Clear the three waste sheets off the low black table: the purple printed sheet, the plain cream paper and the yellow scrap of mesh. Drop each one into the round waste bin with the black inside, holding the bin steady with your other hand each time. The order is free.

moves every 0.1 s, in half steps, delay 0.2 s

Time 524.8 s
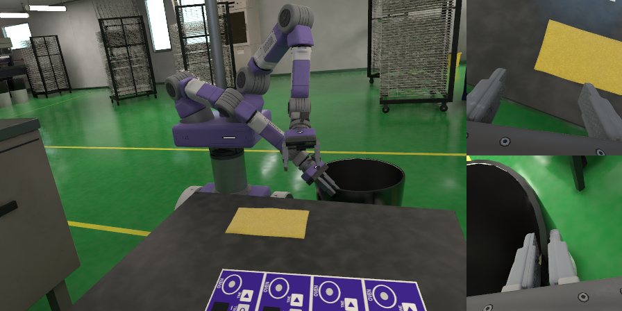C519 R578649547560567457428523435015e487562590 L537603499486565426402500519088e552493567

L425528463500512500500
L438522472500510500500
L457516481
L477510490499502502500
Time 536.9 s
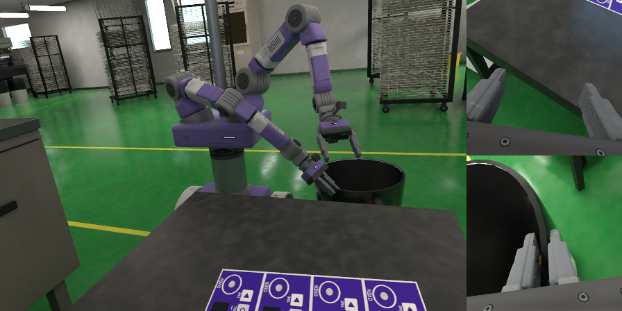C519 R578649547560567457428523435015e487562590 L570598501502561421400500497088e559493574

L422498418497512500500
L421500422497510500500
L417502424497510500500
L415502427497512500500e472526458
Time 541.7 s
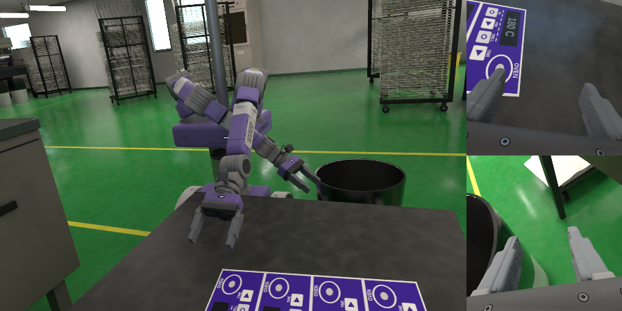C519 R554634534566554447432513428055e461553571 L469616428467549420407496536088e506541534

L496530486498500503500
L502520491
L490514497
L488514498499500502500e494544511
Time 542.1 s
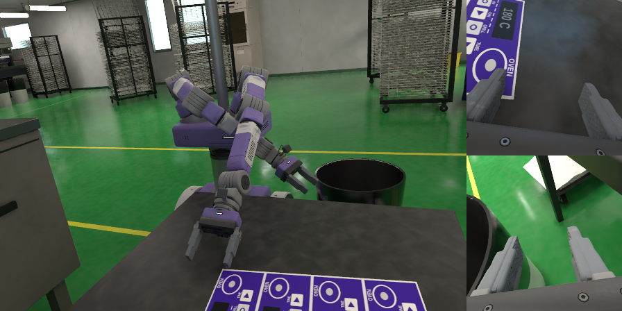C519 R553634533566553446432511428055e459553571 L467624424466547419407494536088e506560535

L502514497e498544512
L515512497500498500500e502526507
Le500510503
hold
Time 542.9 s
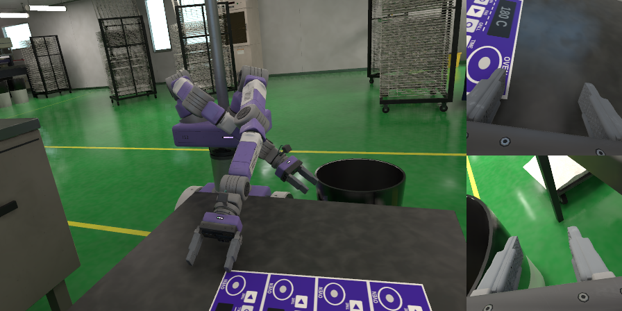C519 R553634533566553446432511428055e459553571 L468626422467546418406495535088e505570537

L498512519506500502500e500448487
L510512526507498501500e498434486
L514512534508496499500
L513514541508496499500
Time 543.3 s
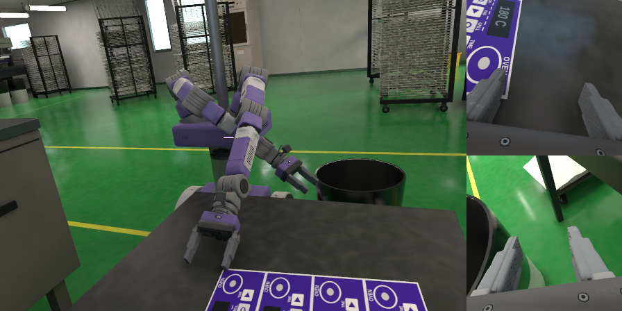C519 R553634533566553446432511428055e459553571 L466625424466546418407495536088e505564536

L513514548510496500500
L513514551511494499500
L513514554511494499500
L513514554511496499500
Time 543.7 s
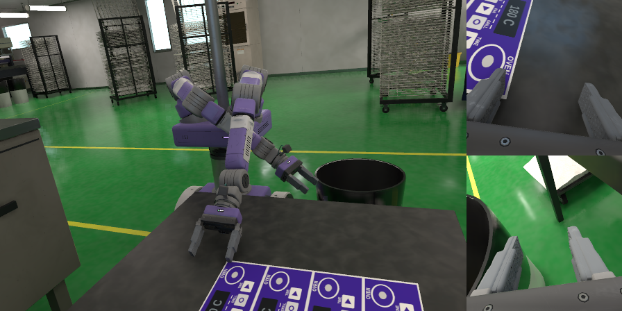C519 R553634533566553446432511428055e459553571 L468626433468549419406495534088e503549534

L513514554511496499500e467458507
L511514550510496500500e449464513
L512514543510496500500e452476513
L514514531e464484513
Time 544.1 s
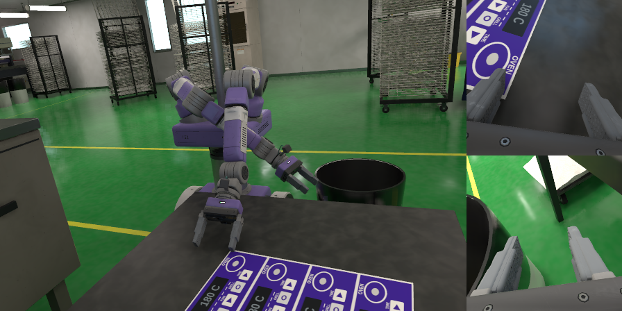C519 R553634533566553446432511428055e459553571 L470626443471553420405496532089e498537535

L511514522507496501500e478492508
hold
L509514507
hold
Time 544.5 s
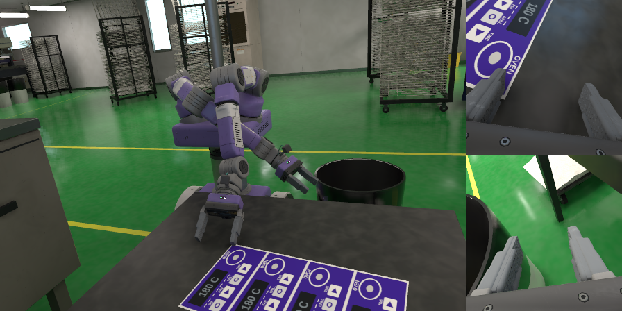C519 R553634533566553446432511428055e459553571 L470626448471554421405495531088e489533538

hold
L508496503
L512478502
L525458484503502500500
L541454471501508498500
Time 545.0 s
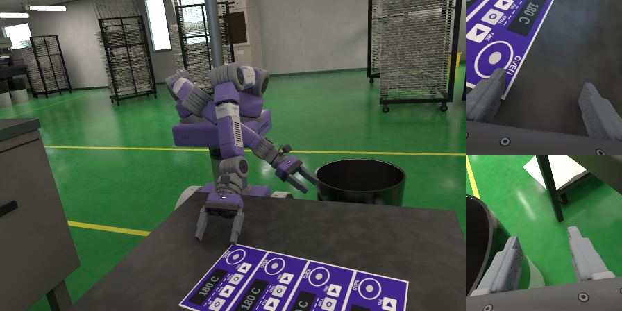C519 R553634533566553446432511428055e459553571 L471626449472555422405495531088e489532538

L560474456500514497500
L571492446498518496500
L572502445498518496500
L563508453498516496500
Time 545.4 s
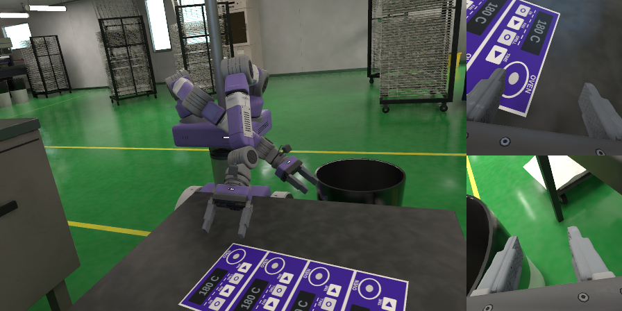C519 R553634533566553446432511428055e459553571 L479618443468556424407496536088e500528536

L543524465498510496500
L521540476500506497500
L504544485
L499540492
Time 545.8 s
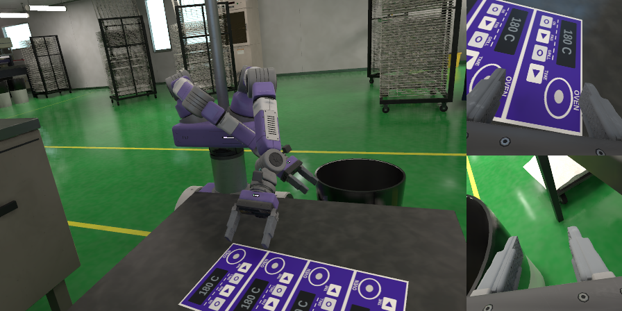C519 R553634533566553446432511428055e459553571 L492620433462556427411500546088e516539533

L497524498
hold
hold
L499516504504500498490
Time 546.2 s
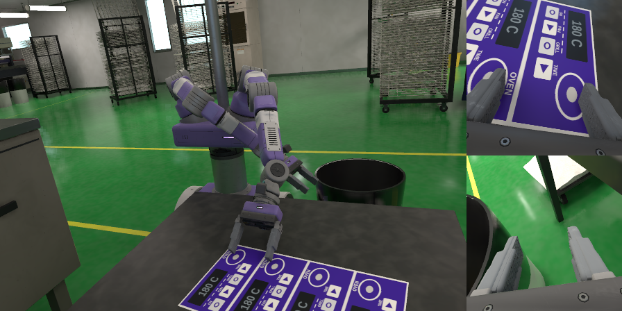C519 R553634533566553446432511428055e459553571 L492626430461556427412500547088e516549533

L499516504504500498490
L499516504501500498490
L499516504501500498490
L499516504504500498490
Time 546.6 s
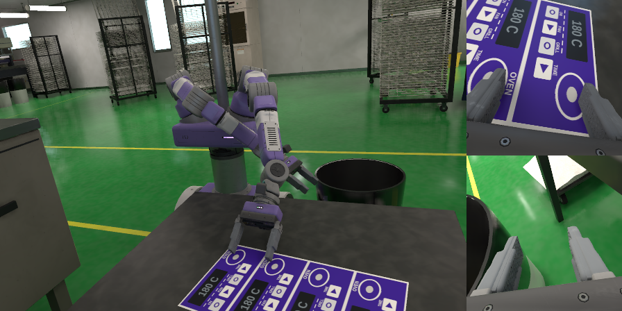C519 R553634533566553446432511428055e459553571 L492626430461556427412500547087e516549533

L500516503504500498490
L501516506502500497490
L501516506502500497490
L501516506504500498490
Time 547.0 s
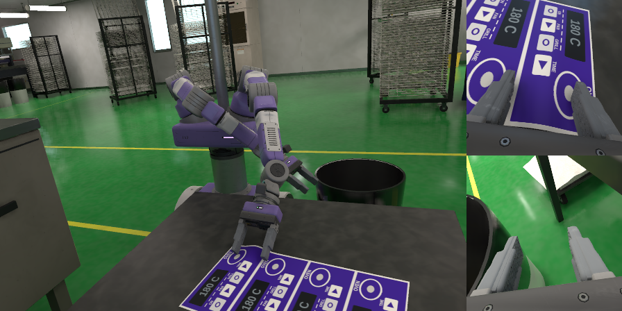C519 R553634533566553446432511428055e459553571 L492626430461556427412500547068e516550533

L501516506504500498490
L501516506502500497490
L499516504502500497490
L502518504502502497490
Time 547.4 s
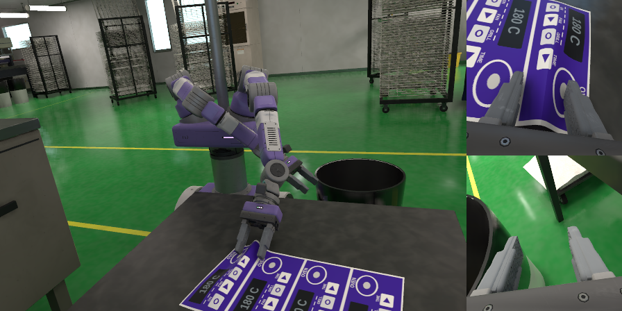C519 R553634533566553446432511428055e459553571 L492626430461556427412500547050e516549533

L501518506502502497490
L501516506502500497490
L501516506504500498490
L501518506504500498490
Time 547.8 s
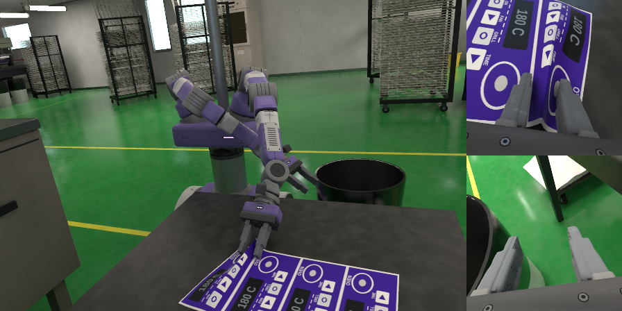C519 R553634533566553446432511428055e459553571 L492626430461555427412500547031e516550533

L501518506502500497490
L501518506502500497493
L502518504502500497493
hold
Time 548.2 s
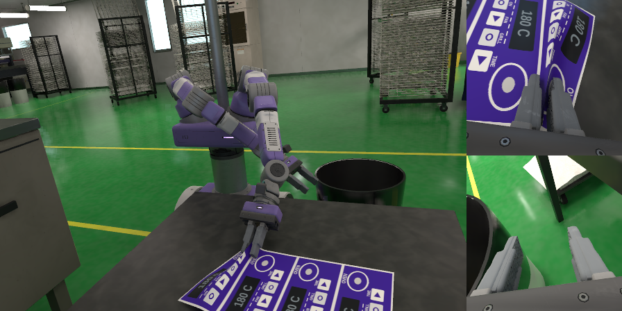C519 R553634533566553446432511428055e459553571 L492626430461556427412500547013e516549533

L501518506
hold
L501518506503500500500
hold
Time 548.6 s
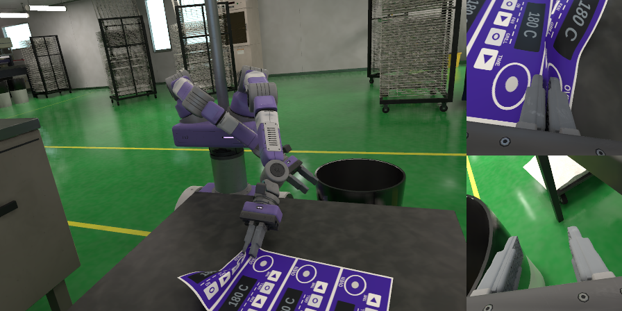C519 R553634533566553446432511428055e459553571 L492626430461555427412500547007e516549533

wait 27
L506502515504500498500
L513482526
L518452535504500498500e515412504
L524430544e514390514
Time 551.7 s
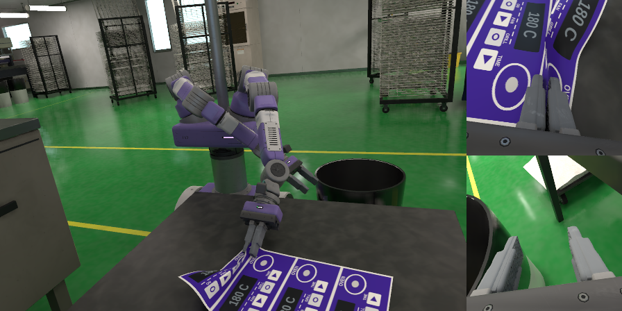C519 R553634533566553446432511428055e459553571 L493626431461556427412500547007e516548533

L526416551502500497500
L531412555504500498500
L532408556503498500500
R502500501 L535410559503498500500
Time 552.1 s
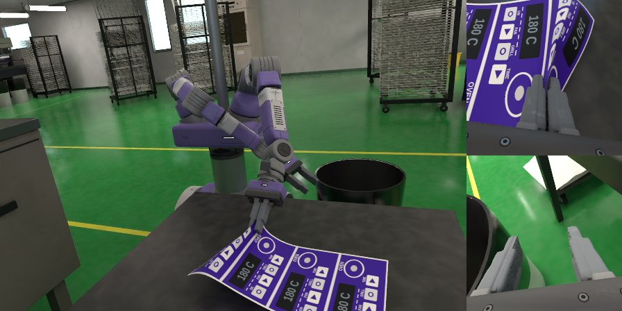C519 R553634533566553446432512428055e459553571 L498613440462558428411500547007e520526536

R509502507504500501500 L535412559504498498500
R520502516507500501500 L536412557
R532502528509502502500 L538414558501498498500
R540504537513502503500 L541416561503496500500
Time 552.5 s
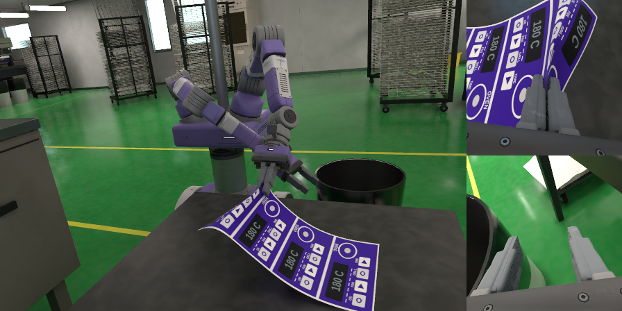C519 R554634533566554447432512428055e459553571 L506593452464560428411500545007e526504546

R548504543516504502500 L540414562503494500500
R552504547518504504500 L541414561
R556506549518504504500 L541416561503496500500
R553512542515504504500 L544418560503494500500
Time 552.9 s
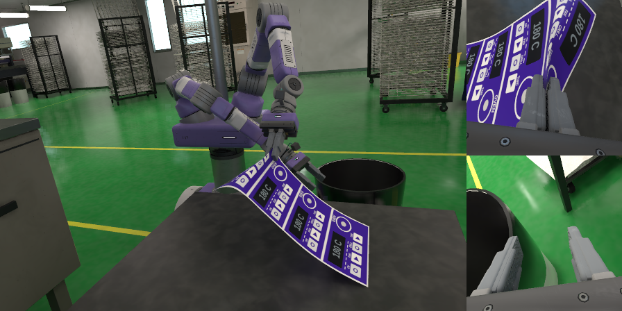C519 R562635540564559451430518431055e468551574 L514575465467561428409500542007e532487561

R543528526510502503500e553514537 L547418560501494498500
R529542508506500502500e541532532 L550420560501496498500
R520548498e527546527 L556426558503494500500
R513546493e519544525 L562428557503492500500
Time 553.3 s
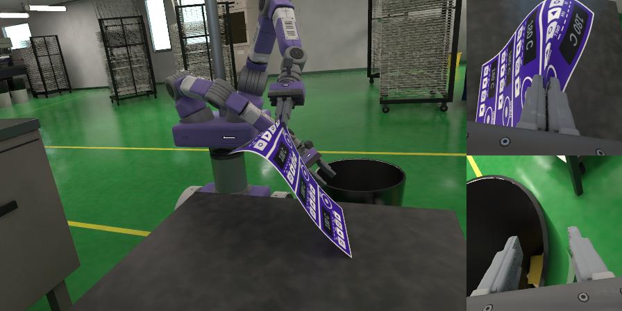C519 R573638549561566456428523435055e481551582 L524557478470562428408500539007e537476580

R511538493e515540522 L571434556503492500500
R507528495 L579442555502492501500
R502514497 L587454551500490500500
L590462551501490498500
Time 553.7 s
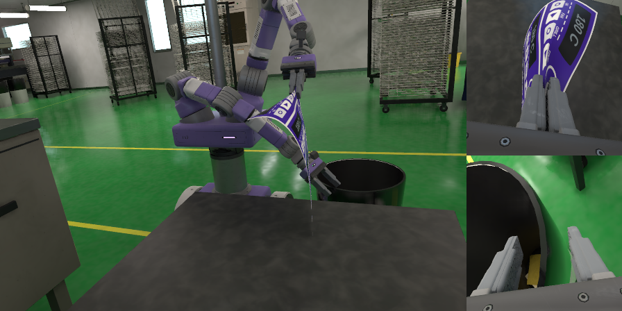C519 R577648548561567457428524435055e486561588 L537541490474563427406500534007e541471599

L591468552500490500500
L595474555500488500500
L592482561500488500500
L589488565500488500500e505504539
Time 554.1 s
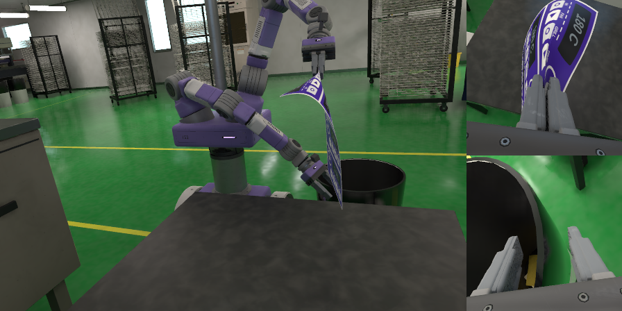C519 R577650548561567457428524435055e486563589 L557533502479564426404500527007e543470611

L584492571500488500500e505504542
L577496576500486500500
L572502583501486498500
L566510588501486498500
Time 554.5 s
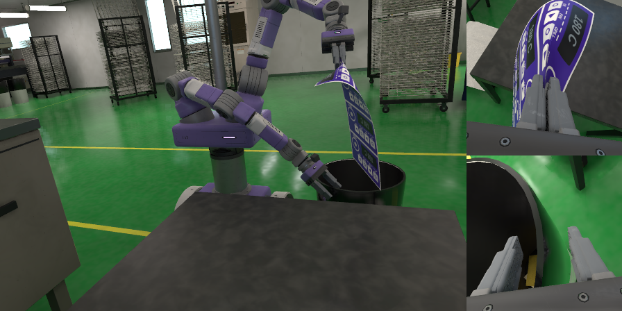C519 R577650548561567457428524435055e486563589 L576530516486564424402500518007e543470620

L558514592500488500500
L551518597500488500500
L541522599500486500500
L534526601500486500500
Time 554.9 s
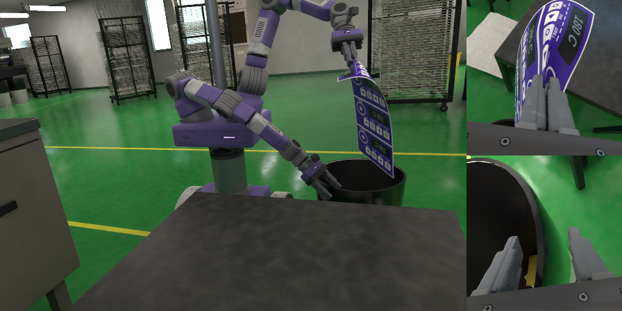C519 R577650548561567457428524435055e486563589 L591531535494564423400500508007e542471630

L527530601500488500500e484514556
L522534601500490500500e482516555
L514536601502490501500e479514549
L510536600502488501500
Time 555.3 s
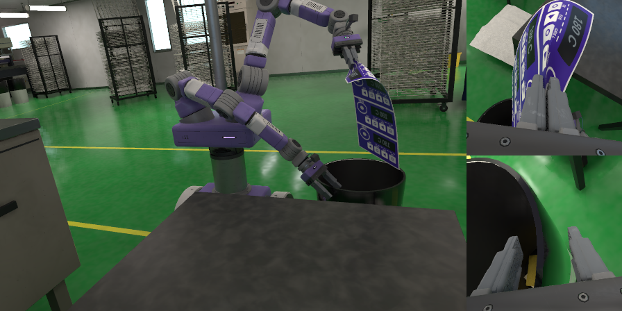C519 R577650548561567457428524435055e486563589 L599537558502563423400500498007e539473641

L506534589501490498500
L503530577501492498500
L501524560500494500500
L498520544
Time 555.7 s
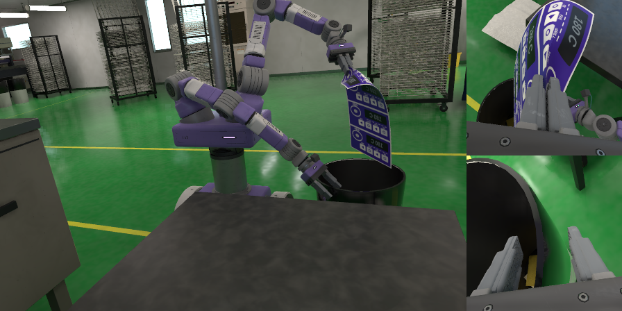C519 R577650548561567457428524435055e486563589 L601544579508563423401500490007e534477652

L499512524502498501500
L499504507
hold
hold
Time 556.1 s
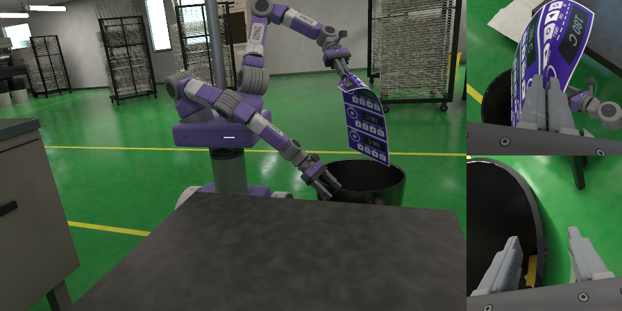C519 R577650548561567457428524435055e486563589 L601549589510563423401500487007e531478656

hold
hold
hold
R500498500
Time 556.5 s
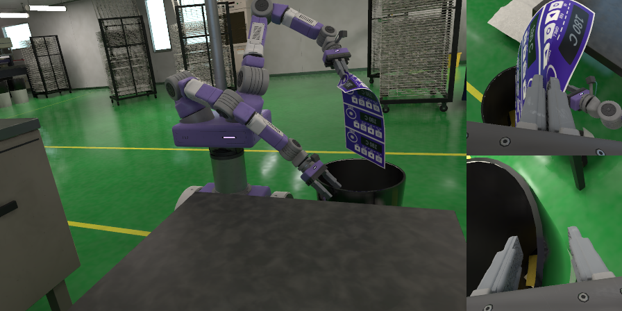C519 R577650548561567457428524435055e486563589 L601549589510564424401500487007e531478656

hold
hold
hold
R500500500500500500497
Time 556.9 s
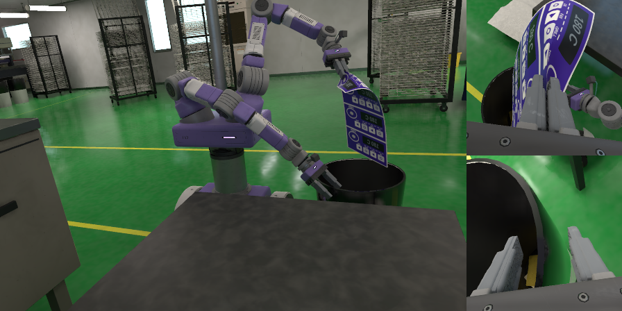C519 R577650548561567457428524435055e486562589 L601549589510564424401500487007e531478656

hold
hold
hold
hold
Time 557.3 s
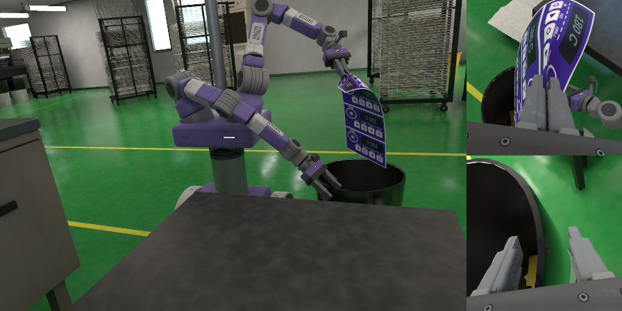C519 R577650548561567457428524435055e486562589 L601549589510564424401500487007e531478656

R500500500500500500497
hold
R500500500500500500497
hold
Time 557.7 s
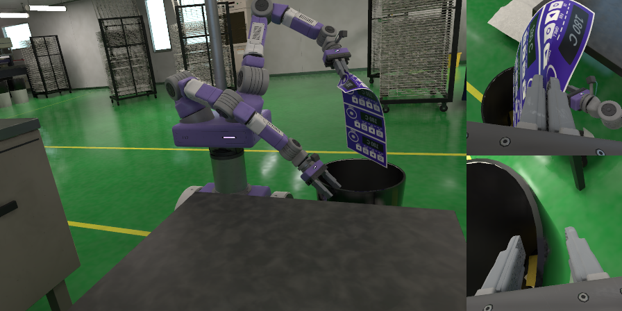C519 R577650548561567457428524435049e486562589 L601549589510564424401500487007e531478656

R500500500500500500497
hold
R500500500500500500497
hold
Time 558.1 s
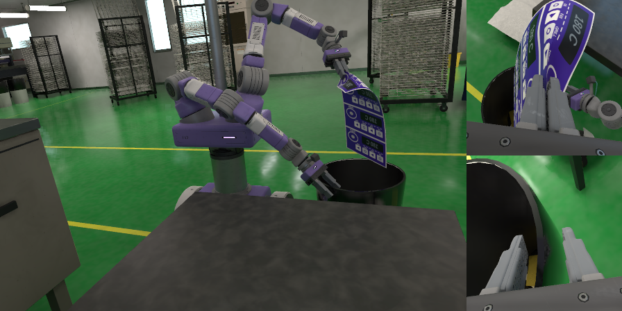C519 R577650548561567457428524435043e486562589 L601549589510564424401500487007e531478656

R500500500500500500497
hold
R500500500500500500497
hold
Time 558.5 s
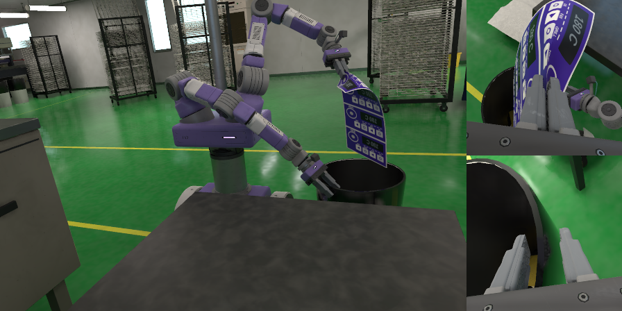C519 R577650548561567457428524435037e486562589 L601549589510564424401500487007e531478656

R500500500500500500497
hold
R500500500500500500497
hold
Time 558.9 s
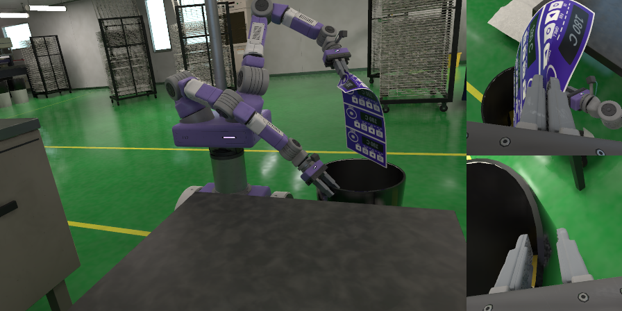C519 R577650548561567457428524435031e486562589 L601549589510564424401500487007e531478656

R500500500500500500497
hold
R500500500500500500497
hold
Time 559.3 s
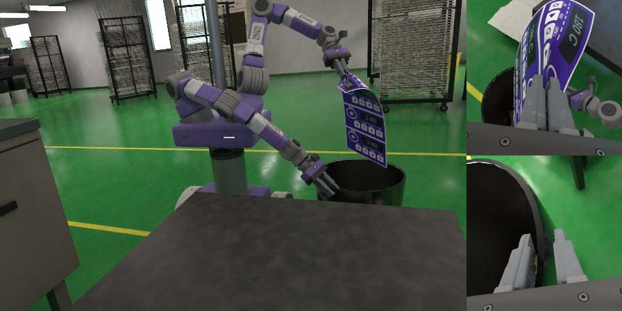C519 R577650548561567457428524435025e486562589 L601549589510564424401500487007e531478656

R500500500500500500497
hold
R498502499500500500497
hold
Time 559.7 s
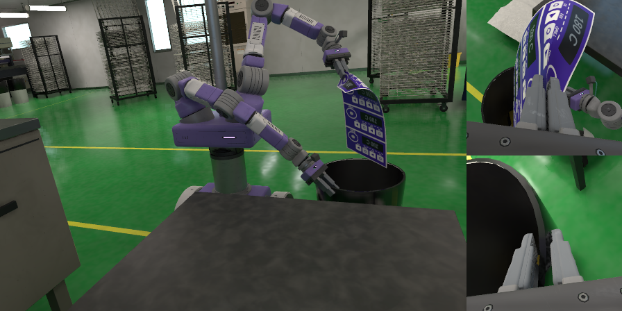C519 R577649548561567457428524435020e486562589 L601549589510564424401500487007e531478656

R497502498500500500497
hold
hold
hold
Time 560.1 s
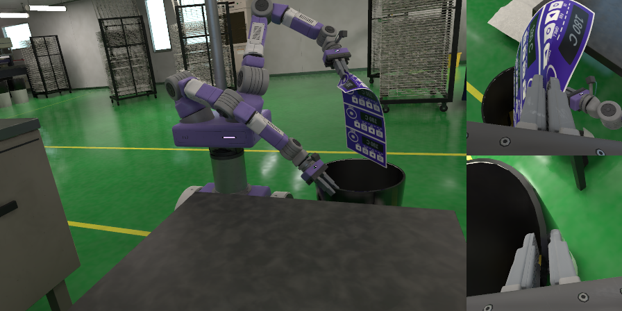C519 R577649548561567457428524435016e486562589 L601549589510564424401500487007e531478656

hold
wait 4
L498508499
L494526498
L489546494
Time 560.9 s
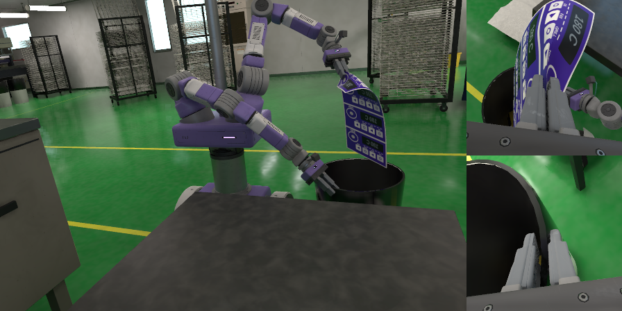C519 R577649548561567457428524435016e486562589 L601549589510564424401500487007e531478656

L485566490
L485582490
L489590494e544546538
L494594498e552556541
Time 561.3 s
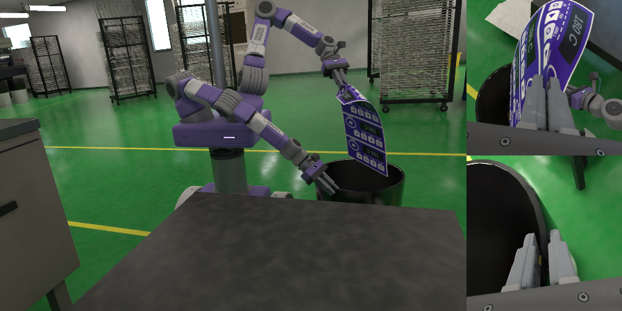C519 R577649548561567457428524435016e486562589 L598561587510564424401500487007e535481658

L499596502e554562535
L502598501e555566531
L505598504e553572527
L506596505
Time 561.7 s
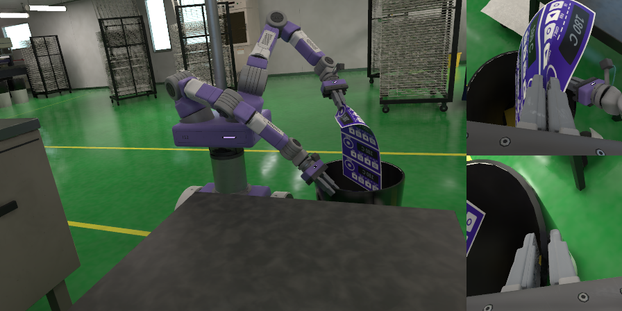C519 R577649548561567457428524435016e486562589 L597582587510564423401500487007e546493666

L506596505
L508596506
L508596509
L510594510
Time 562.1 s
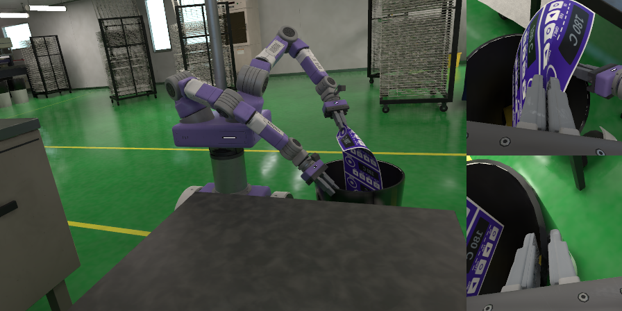C519 R577649548561567457428524435016e486562589 L599603588510564423401500487007e557510672

L513594510
L511590509
L509582507
L508568506
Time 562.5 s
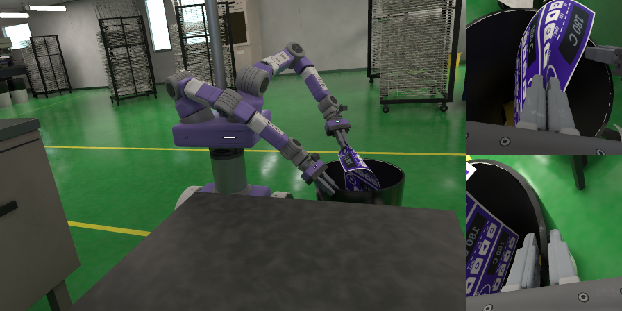C519 R577649548561567457428524435016e486562589 L601624590510564424401500487007e564529675

L506554505
L503534505
L502514501
hold
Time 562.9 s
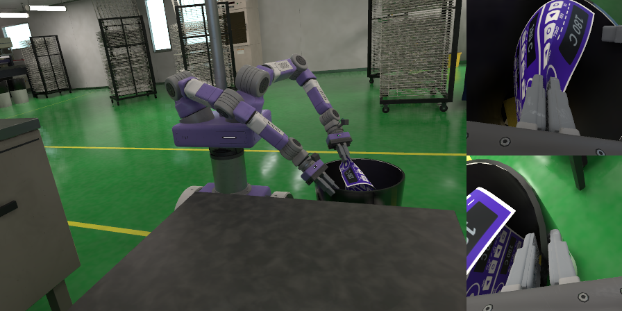C519 R577649548561567457428524435016e486562589 L602638591510564424401500487007e567543674

hold
hold
hold
hold
hold
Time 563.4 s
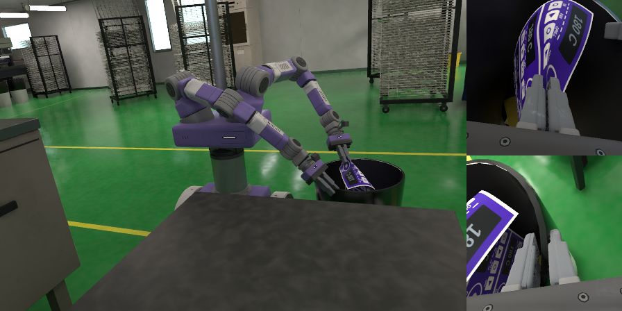C519 R577649548561567457428524435016e486562589 L603639591510564424401500487007e567544674

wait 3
L500500500500500500540
L500500500500500500540
L500500500500500500540
L500500500500500500540
L500500500500500500540
L500500500500500500540
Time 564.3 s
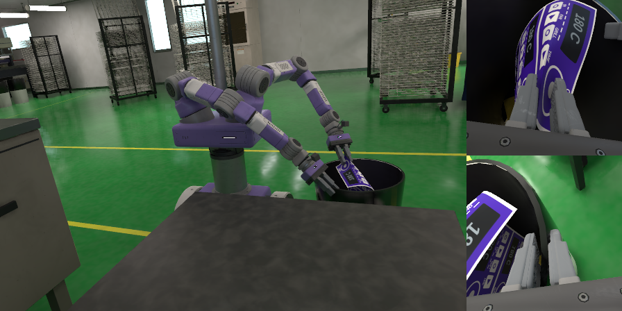C519 R577649548561567457428524435016e486562589 L603639591510564424401500487027e567544674

L500500500500500500540
L500500500500500500540
L500500500500500500536
hold
